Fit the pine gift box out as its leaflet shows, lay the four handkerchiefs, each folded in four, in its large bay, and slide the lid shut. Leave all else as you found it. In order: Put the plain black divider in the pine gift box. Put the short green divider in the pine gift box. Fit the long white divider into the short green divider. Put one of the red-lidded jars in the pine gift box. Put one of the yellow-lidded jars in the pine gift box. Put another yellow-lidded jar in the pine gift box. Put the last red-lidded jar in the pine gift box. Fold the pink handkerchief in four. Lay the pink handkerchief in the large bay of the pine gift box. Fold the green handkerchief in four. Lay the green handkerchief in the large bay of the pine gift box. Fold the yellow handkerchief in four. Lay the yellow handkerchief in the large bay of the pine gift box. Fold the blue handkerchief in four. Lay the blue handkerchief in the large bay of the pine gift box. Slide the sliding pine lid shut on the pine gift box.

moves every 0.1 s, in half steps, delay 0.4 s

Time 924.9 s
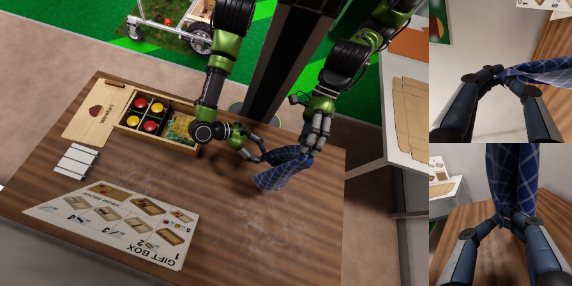C565 R554654307581528448445500416000t500495647i512507648m488507647e521582383 L566607294467521408499597522000t500503645i512497648m488495647e643601401

Rt500527484i500477488m500481490
R501496504t500526484
hold
R501496504
hold
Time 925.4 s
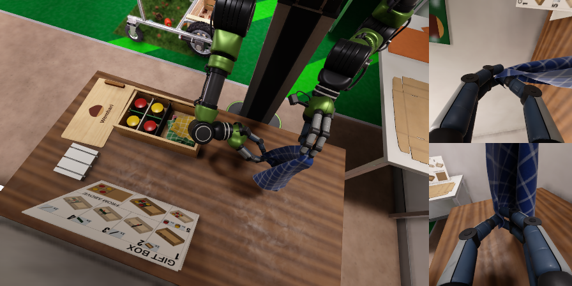C565 R554654307581528448445500416000t500495646i512506648m488504647e521582383 L566607294467521408499597522000t500503645i512497648m488495647e643601401

hold
hold
R500496506499500501500 L503500503501500501500
R497496508498502504500 L503500503503500500500
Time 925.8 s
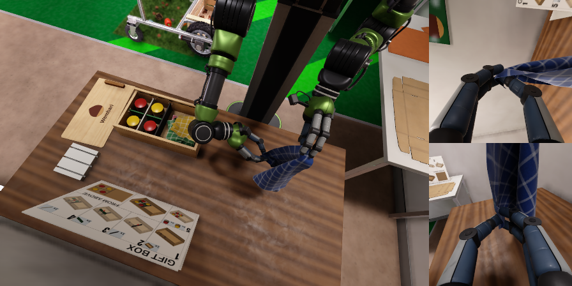C565 R554654307581528448445500416000t500496646i512506648m488504646e521583384 L566607294467521408499597522000t500503645i512497648m488495647e643601401

R493494513498504510500 L506502506506498500500
R487490518497506514500 L507504507508498500500
R484486524498510518500 L510506510511498500500
R480484528497512520500 L511508512514498500500
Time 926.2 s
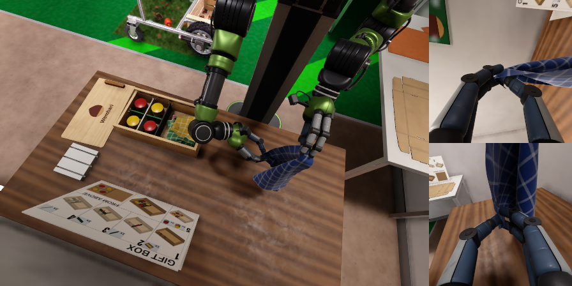C565 R554654307580528448445500416000t500496646i512506648m488504646e521583385 L566607294467521408499597523000t500503645i512497648m488495647e643601401

R478484529497512523500 L514510512516498502500
R478484529497512523500 L514510512516498502500
R478484529497512523500 L512510510516498502500
R478484529497514523500 L511512512516498502500
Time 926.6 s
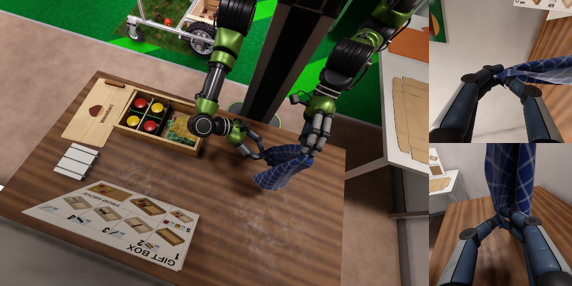C565 R552653309577533445443495418000t500496646i512506648m488503646e524590396 L567608294467525409499596527000t500503645i512497648m488495647e643601401

R477482528497514523500 L512512513517498500500
R478482526498514524500 L514512514516498499500
R480482525498512524500m500483491 L511512514514498500500
R481482524498512524500 L511512514513498502500
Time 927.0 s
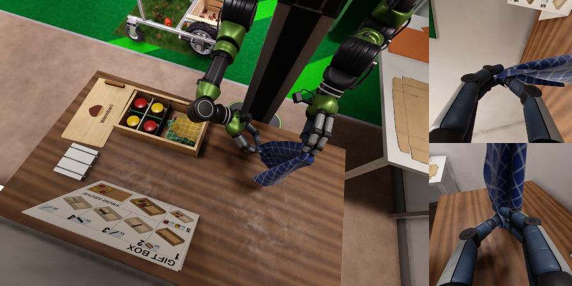C565 R548651313568542440439486422000t500496646i512506648m488503646e528597410 L569610296468532411498594535000t500503645i512497648m488495647e643601400

R482482522498512524500 L511514514514498503500
R483482519498514524500 L511512514513498502500
R484482518498514524500 L511514517513498502500
R484480518498514524500 L511514517513498502500
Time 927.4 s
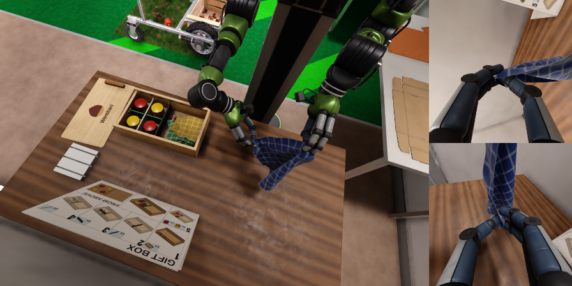C565 R544648317557550434436477427000t500497646i512506648m488503646e532600420 L571613298469540414497590543000t500503645i512497648m488495647e643601400

R484480518498512524500 L511514517513498502500
R483480519499512523500 L509514519513498502500
R484480518499512523500 L509516519513498502500
R485478519499514523500 L509516519513498502500
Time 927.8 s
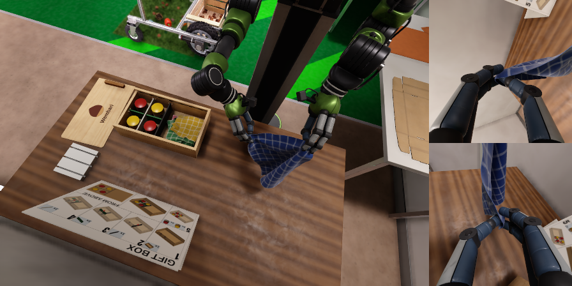C565 R540646320544556430434467432000t500497646i512506648m488503646e535601428 L573615300469546417496587550000t500503645i512497648m488495647e643601401

R487478518498514524500 L508516517513500502500
R487478518498514524500 L507516519513500502500
R488478517501512524500 L507516521513500502500
R491478517504512524500 L507518521513498502500
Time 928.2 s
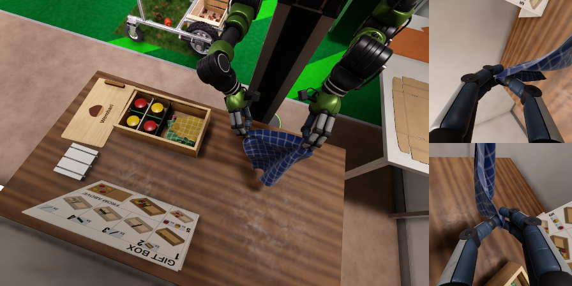C565 R537643323531561427435458437000t500497646i512506648m488503646e538601434 L574618303470552420494583556000t500503645i512497648m488495647e644601401

R491478517504512524500 L507518521513498502500
R491478517505514523500 L507520521514498500500
R493476515505514523500 L505520523513498499500
R494476514505514523500 L502520523511498500500
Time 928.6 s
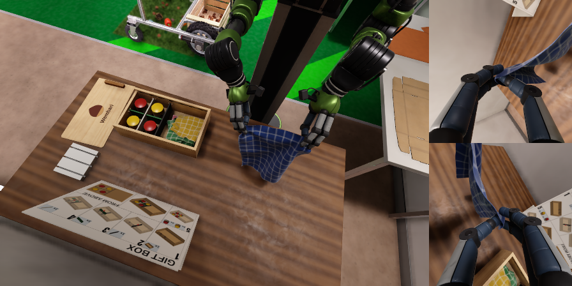C565 R534639326517564425436449442000t500497646i512506648m488503646e539601440 L575621306470557424494579561000t500502645i512497648m488495647e644601402

R495476515505512523500 L502520523511498500500
R495476515505512523500 L502520523511498500500
R495478515505512523500 L504518521511500500500
R495480513505510520500 L504516518511500500500
